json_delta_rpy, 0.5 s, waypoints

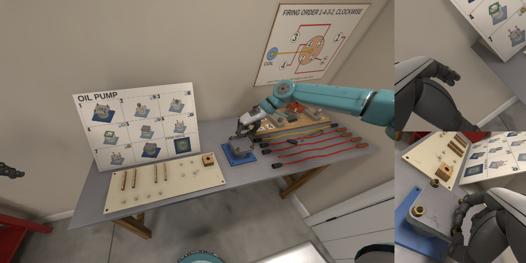R 511 -321 62, 0 -1 -100, 21 98 -1, 0, tips 17 34 106, 26 56 108, 6 43 65. L 398 410 151, 0 0 -100, -100 0 0, 96, tips 15 12 123, 21 -106 124, 4 -106 125. Base. Head -14 44. Camera 169 -20 482, 69 -18 -70, -25 -97 0

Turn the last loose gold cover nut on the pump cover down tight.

{"right": {"position": {"x": -2.4, "y": -1.9, "z": -1.0}, "rotation": {"roll": 0.3, "pitch": -0.1, "yaw": -47.0}, "grip": 0.00, "thumb": {"thumb_x": 2.8, "thumb_y": 10.0, "thumb_z": -5.0}, "index": {"index_x": -5.4, "index_y": -10.5, "index_z": -6.5}, "middle": {"middle_x": 0.0, "middle_y": 1.0, "middle_z": -2.4}}, "left": {"position": {"x": -0.2, "y": -0.3, "z": 0.1}}}
